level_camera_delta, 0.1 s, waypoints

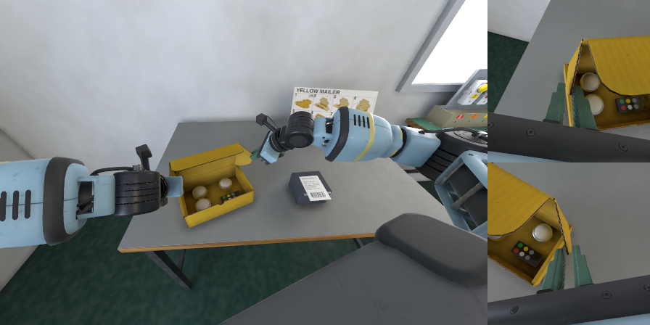R 40 373 454, -50 75 43, 40 -25 88, 12. L -224 376 317, -19 71 68, 98 11 16, 12. Base. Head -22 42. Camera 554, 0 67 74, 100 0 0

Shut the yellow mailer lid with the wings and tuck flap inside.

R487500506500500500488 L498498514501500500488 B500500500
